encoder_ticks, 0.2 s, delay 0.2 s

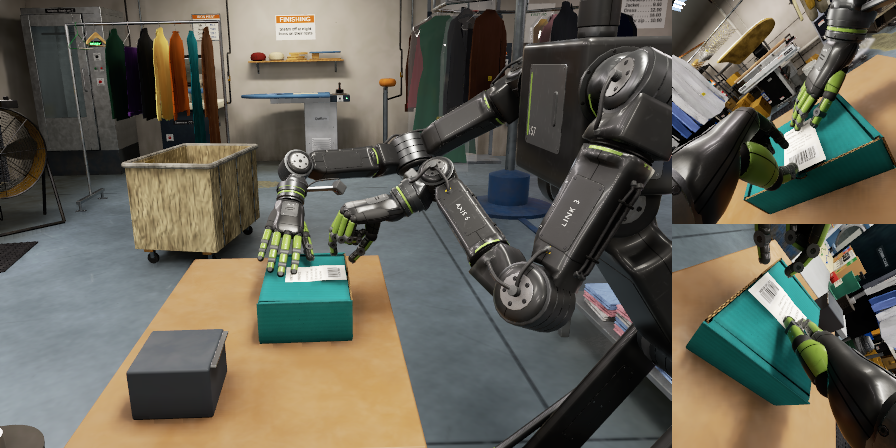R joints 53 25 -52 64 87 -68 -75, 568 -108 53, 17 6 -98, -3 100 5, 31, tips 56 104 74, 27 145 95, 3 155 100, -18 144 97, -40 123 85. L joints 25 8 -60 115 -28 -93 61, 451 -9 117, 39 1 -92, -91 -10 -39, 12, tips 15 -28 125, 16 -66 125, 7 -44 74, -10 -40 66, -21 -40 59. Torso joints 435. Base. Camera 467 974 458, 0 -96 -28, -100 1 -2
2655,2335,1458,2771,3034,1277,1194,31,56,104,74,27,145,95,3,155,100,-18,144,97,-40,123,85,2334,2134,1367,3355,1726,992,2738,12,15,-28,125,16,-66,125,7,-44,74,-10,-40,66,-21,-40,59,435,0,0,2048

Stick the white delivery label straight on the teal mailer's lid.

2661,2330,1440,2764,3006,1277,1214,15,56,104,74,24,138,102,4,140,115,-18,145,98,-40,123,84,2342,2136,1359,3352,1731,987,2745,11,15,-28,124,15,-66,125,7,-44,73,-10,-40,66,-21,-40,59,435,0,0,2048
